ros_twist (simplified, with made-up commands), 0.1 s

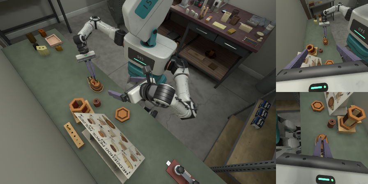R 337 -289 989, 25 52 -82, 90 -43 0, 8. L 435 79 1266, -11 -79 -60, -97 21 -10, 128. Base. Camera 717 319 1789, -48 -26 -84, -56 82 7

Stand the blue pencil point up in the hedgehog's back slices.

right_twist: {linear: {x: 0.001, y: 0.001, z: -0.049}, angular: {x: -0.04, y: 0.01, z: 0.00}}
right_gripper: {position: 0.000}
left_twist: {linear: {x: 0.000, y: 0.000, z: 0.000}, angular: {x: 0.00, y: 0.00, z: 0.00}}
left_gripper: {position: 0.128}
cmd_vel: {linear: {x: 0.000, y: 0.000}, angular: {z: 0.00}}
